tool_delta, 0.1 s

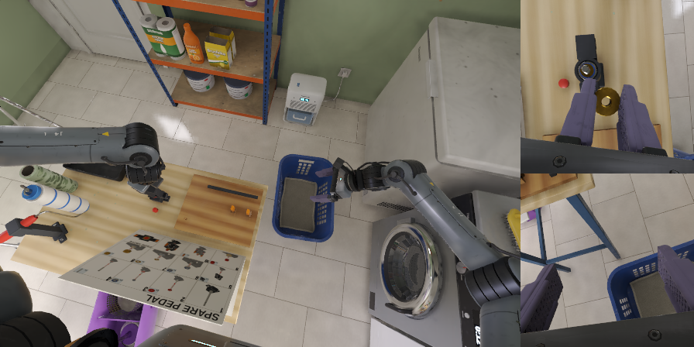R 210 752 242, -64 76 12, 30 11 95, 94. L -373 670 238, -42 89 17, 46 5 88, 24. Base. Camera 846, 0 93 36, 100 0 0

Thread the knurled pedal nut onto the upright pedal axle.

R500500500 L523481500504504485492
